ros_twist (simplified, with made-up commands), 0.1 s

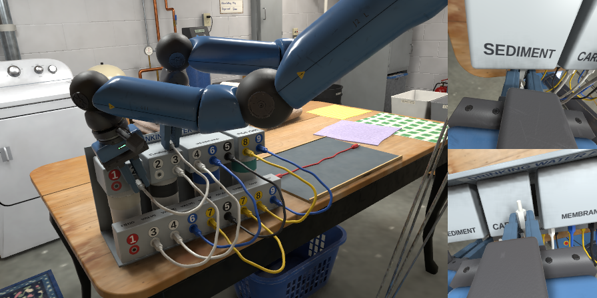R 633 158 230, 29 -19 -94, -54 -84 0, 14. L 645 273 171, -9 -30 -95, -53 -80 30, 14. Base. Camera 162 818 485, 42 -84 -33, -90 -43 -5

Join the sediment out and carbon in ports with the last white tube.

right_twist: {linear: {x: 0.000, y: 0.000, z: 0.000}, angular: {x: 0.00, y: 0.00, z: 0.00}}
right_gripper: {position: 0.000}
left_twist: {linear: {x: 0.005, y: -0.004, z: 0.001}, angular: {x: 0.00, y: 0.00, z: 0.00}}
left_gripper: {position: 0.000}
cmd_vel: {linear: {x: 0.000, y: 0.000}, angular: {z: 0.00}}
